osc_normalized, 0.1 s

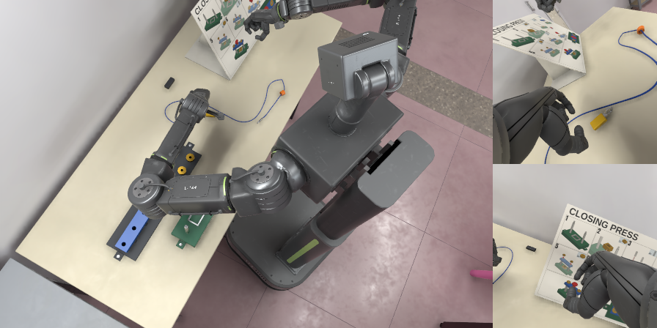R 486 -185 183, -4 34 -94, 99 13 0, 7, tips 14 26 91, 15 53 91, 5 37 62, -8 34 55, -18 33 50. L 456 61 49, 0 -1 -100, -64 77 0, 13, tips 15 -21 90, 15 -58 92, 6 -37 62, -9 -34 56, -18 -33 50. Base. Camera -41 494 1292, 19 -30 -94, -70 -71 8

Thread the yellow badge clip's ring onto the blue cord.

[0.002, 0.000, -0.001, 0.000, 0.000, 0.000, 0.84, 0.000, 0.000, 0.000, 0.000, 0.000, 0.000, 0.000, 0.000, 0.000, 0.000, 0.000, 0.000, 0.000, 0.000, 0.000, -0.014, -0.014, -0.028, 0.001, 0.000, 0.014, 0.67, 0.000, 0.000, 0.000, 0.000, 0.000, 0.000, 0.000, 0.000, 0.000, 0.000, 0.000, 0.000, 0.000, 0.000, 0.000, 0.000, 0.000, 0.000]
